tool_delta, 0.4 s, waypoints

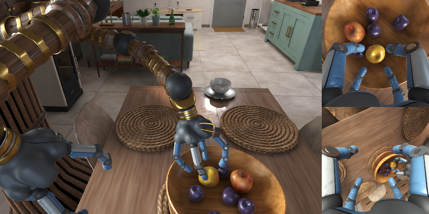R -200 403 323, 32 88 35, 88 -41 24, 131, tips 0 -75 178, 75 0 179, 0 75 179, -75 0 178. L 133 556 501, 31 91 -28, -21 -22 -95, 87, tips 0 54 179, 54 0 179, 0 -53 179, -53 0 179. Camera 1484, -1 54 84, 100 2 0

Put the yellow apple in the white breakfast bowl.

R500500500500500500501t500500500i500500500m500500500r500500500 L501501531500501500484t500491500i491500500m500509500r508500500
